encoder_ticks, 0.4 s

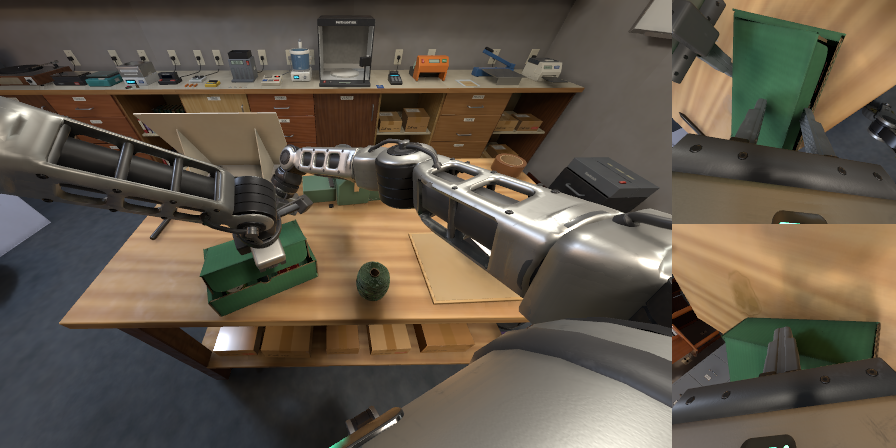R joints 76 9 -97 36 126 -66 -165, 574 -24 63, -9 57 -82, -4 -82 -57, 0. L joints 112 0 -126 101 -98 55 15, 438 -21 125, 37 1 -93, -93 -3 -37, 45. Torso joints 457. Base. Head -24 46. Camera 113 -33 511, 64 -29 -72, -41 -91 0
2912,2154,944,2452,3485,1299,166,0,3319,2051,610,3200,930,2675,2221,45,457,0,0,2048,1773,2570

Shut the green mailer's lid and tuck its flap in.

2912,2153,944,2448,3486,1296,165,0,3312,2022,581,3220,835,2679,2327,45,457,0,0,2048,1774,2570
